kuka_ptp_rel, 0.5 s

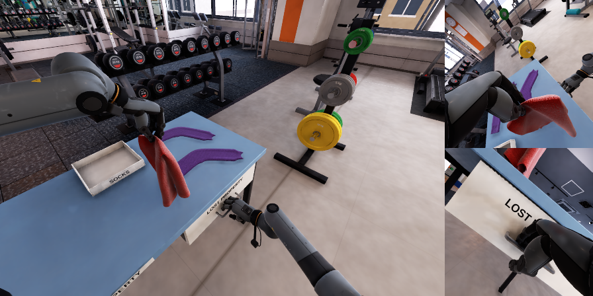R joints 16 14 -30 67 107 -31 -94, 551 24 648, 32 52 -80, 42 68 61, 30, tips 17 22 124, 26 70 125, 6 67 124, -15 69 121. L joints 66 102 -54 130 98 -53 18, 523 245 1093, 0 0 -100, -86 52 0, 4, tips 15 -34 124, 24 -53 125, 6 -55 127, -13 -47 121. Torso joints 640. Base. Camera 133 8 1403, 75 8 -66, 10 -99 0

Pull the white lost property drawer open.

R: PTP_REL {A1 -0.15, A2 -0.16, A3 0.41, A4 -0.11, A5 0.30, A6 -0.36, A7 -0.62}
R: GRIP(12.6)
R: SET_thumb({thumb_x 0.1, thumb_y 6.9, thumb_z 0.1})
R: SET_index({index_x -1.7, index_y -8.9, index_z 0.1})
R: SET_middle({middle_x 0.0, middle_y -9.4, middle_z 0.3})
R: SET_ring({ring_x 0.7, ring_y -7.8, ring_z 0.0})
L: PTP_REL {A1 0.06, A2 0.06, A3 0.06, A4 0.17, A5 -0.05, A6 -0.04, A7 0.16}
L: GRIP(0.2)
